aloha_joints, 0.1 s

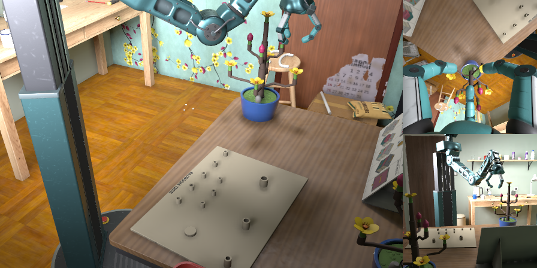R joints -6 52 90 -18 -104 -163, 624 22 372, 0 0 -100, -93 36 0, 53, tips 0 -35 140, 30 17 139, -30 17 140. Torso joints 725. Base. Camera 248 -1156 824, 7 83 -55, 100 -8 0
[-0.101, 0.910, 1.569, -0.309, -1.823, -2.852, 0.36, 0.000, -0.035, 0.140, 0.030, 0.017, 0.139, -0.030, 0.017, 0.140, 0.725, 0.000, 0.000, 0.000]

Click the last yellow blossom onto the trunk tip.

done
